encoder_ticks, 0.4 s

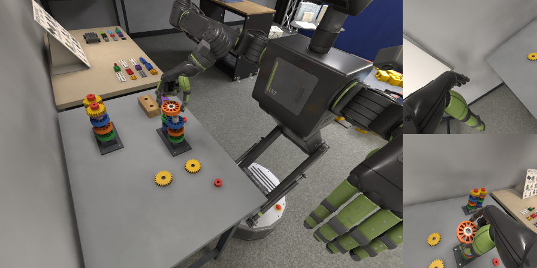R joints 111 40 -91 123 -114 97 -48, 475 -121 207, 29 30 -91, 72 -69 0, 35, tips 15 13 124, 15 82 125, 7 44 66, -10 41 59, -21 39 54. L joints 117 71 -74 112 90 -97 40, 417 326 309, 0 0 -100, -100 0 0, 96, tips 15 12 123, 21 -106 124, 4 -106 125, -13 -107 122, -28 -104 102. Torso joints 337. Base. Camera 669 310 565, -42 -57 -71, -84 53 7
3307,2500,1010,3451,755,3150,1507,35,15,13,124,15,82,125,7,44,66,-10,41,59,-21,39,54,3383,2855,1201,3318,3068,943,2506,96,15,12,123,21,-106,124,4,-106,125,-13,-107,122,-28,-104,102,337,0,0,2048

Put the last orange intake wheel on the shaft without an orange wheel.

3310,2719,1028,3510,757,3081,1327,20,16,22,124,16,74,125,7,44,66,-10,41,58,-21,39,54,3382,2855,1201,3317,3067,944,2505,96,15,12,123,21,-106,124,4,-106,125,-13,-107,122,-28,-104,102,337,0,0,2048
